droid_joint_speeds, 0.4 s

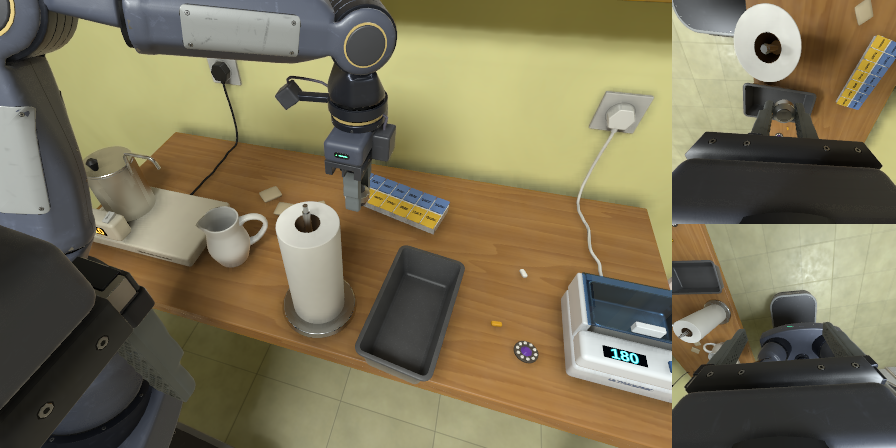R joints -57 38 -9 43 -8 115 46, 370 76 485, 0 0 -100, 0 -100 0, 110. L joints 32 5 -1 86 -17 79 149, 345 490 294, 0 0 -100, 0 100 0, 30. Torso joints 477. Camera 484 99 675, -28 62 -73, 93 36 -5

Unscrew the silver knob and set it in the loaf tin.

[0.00, -0.01, 0.00, 0.01, 0.00, 0.00, 0.00, 0.00, 0.08, 0.54, 0.03, -0.19, -0.02, -0.36, -0.81, 0.79, 0.000]
